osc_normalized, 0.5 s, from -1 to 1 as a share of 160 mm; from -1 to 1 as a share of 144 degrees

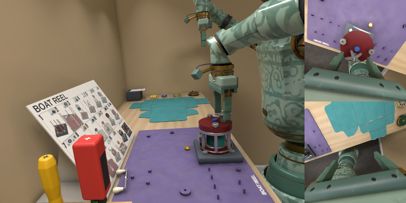R 392 -238 371, 0 0 -100, 0 -100 0, 110. L 365 263 149, 0 0 -100, 24 -97 0, 68. Base. Camera 446 907 358, 21 -95 -24, -98 -19 -10

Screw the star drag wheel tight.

[0.000, 0.000, 0.000, 0.000, 0.000, 0.000, -1.00, 0.013, 0.003, 0.000, 0.000, 0.001, 0.307, -0.24, 0.000, 0.000, 0.000]
